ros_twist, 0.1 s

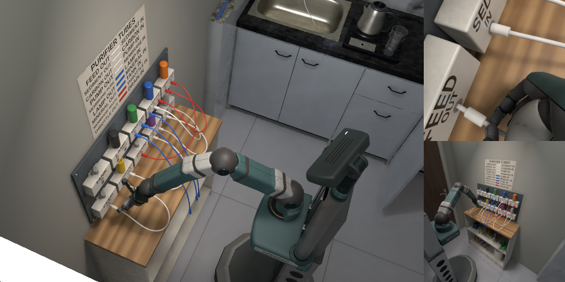R 704 258 892, 50 68 -53, 6 -64 -77, 0, tips 18 38 107, 19 52 108, 7 45 63. Base. Camera 115 889 2517, 18 -57 -80, -92 -38 6

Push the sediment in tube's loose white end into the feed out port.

twist: {linear: {x: 0.013, y: -0.015, z: 0.004}, angular: {x: 0.00, y: 0.00, z: 0.00}}
gripper: {position: 0.000}
thumb: {thumb_x: 0.000, thumb_y: 0.000, thumb_z: 0.000}
index: {index_x: 0.000, index_y: 0.000, index_z: 0.000}
middle: {middle_x: 0.000, middle_y: 0.000, middle_z: 0.000}
cmd_vel: {linear: {x: 0.000, y: 0.000}, angular: {z: 0.00}}
